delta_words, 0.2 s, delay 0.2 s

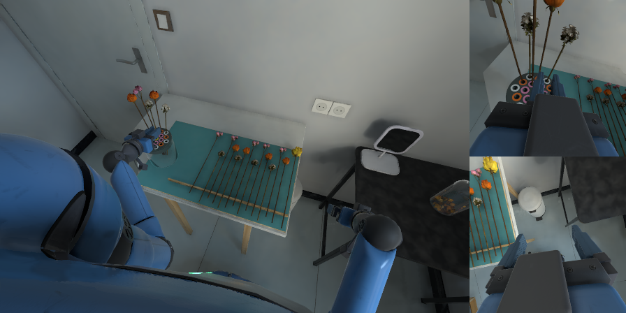R 364 654 243, 20 85 49, 93 0 -38, 94. L -325 621 580, 25 32 91, 97 -3 -26, 18. Base. Head 22 54. Camera 834, 0 81 59, 100 0 0

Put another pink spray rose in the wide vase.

R right 0 L right 58 down 19 near 9 tipnear 17 cw 1 tipleft 5 B500500500
